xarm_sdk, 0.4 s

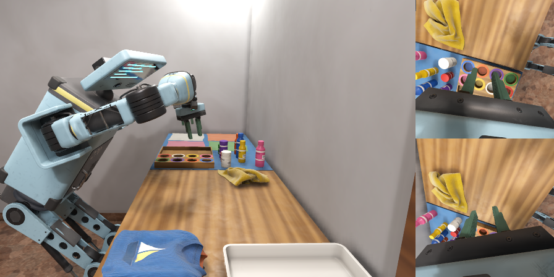R 520 -42 220, 18 6 -98, -86 -47 -19, 34. L 480 157 238, 15 -20 -97, -99 -4 -14, 33. Base. Camera 540 -1166 455, 3 98 -22, 100 -2 2
right.set_servo_cartesian([519.5, -42.4, 219.8, -169.1, -2.1, -61.5])
right.set_gripper_position(266)
left.set_servo_cartesian([479.9, 156.6, 237.9, -171.5, -11.6, -89.3])
left.set_gripper_position(255)
base.move(0.0, 0.0, 0.0)

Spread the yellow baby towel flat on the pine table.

right.set_servo_cartesian([536.8, -25.0, 201.0, -170.2, -8.2, -48.8])
right.set_gripper_position(289)
left.set_servo_cartesian([476.4, 203.5, 234.8, -172.0, -11.7, -89.2])
left.set_gripper_position(293)
base.move(-0.1, -0.2, 0.0)
